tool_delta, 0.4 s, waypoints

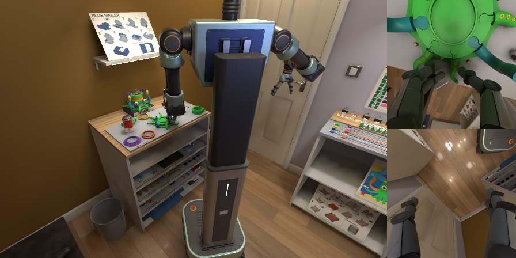R 664 548 1367, 0 100 0, -99 0 -17, 126, tips 0 -75 146, 12 74 147, -12 74 147. L -144 715 1231, 0 100 1, 48 -1 88, 23, tips 0 21 146, 12 -20 147, -12 -20 146. Base. Camera 1625, 1 54 84, 100 -1 0

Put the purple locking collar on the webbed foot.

R501501499 L513359482483496535501t500501500i500500500m500499500 B500500500
